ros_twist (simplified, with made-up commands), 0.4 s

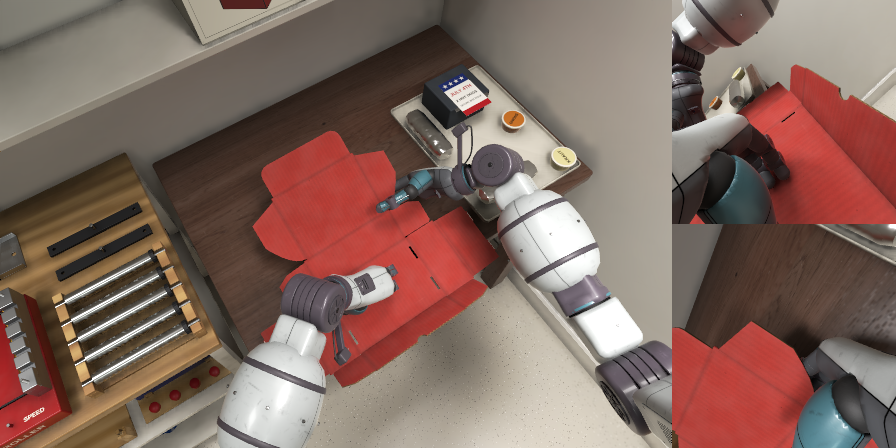R 682 -226 842, 11 98 -15, 55 -18 -81, 63, tips 21 17 153, 30 101 154, 6 100 155. L 543 -97 779, 23 0 -97, 2 100 0, 62, tips 24 -17 154, 31 -99 155, 6 -100 154. Base. Camera 263 86 1754, 42 -20 -89, -51 -86 -5

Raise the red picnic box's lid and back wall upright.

right_twist: {linear: {x: -0.081, y: 0.008, z: 0.051}, angular: {x: 0.00, y: -0.66, z: 0.00}}
right_gripper: {position: 0.062}
right_thumb: {thumb_x: 0.000, thumb_y: 0.000, thumb_z: 0.000}
right_index: {index_x: 0.000, index_y: 0.000, index_z: 0.000}
right_middle: {middle_x: 0.000, middle_y: 0.000, middle_z: 0.000}
left_twist: {linear: {x: 0.002, y: 0.001, z: -0.004}, angular: {x: -0.02, y: 0.01, z: 0.01}}
left_gripper: {position: 0.062}
left_thumb: {thumb_x: -0.003, thumb_y: 0.000, thumb_z: 0.000}
left_index: {index_x: 0.000, index_y: 0.000, index_z: 0.000}
left_middle: {middle_x: 0.000, middle_y: 0.000, middle_z: 0.000}
cmd_vel: {linear: {x: 0.000, y: 0.000}, angular: {z: 0.000}}
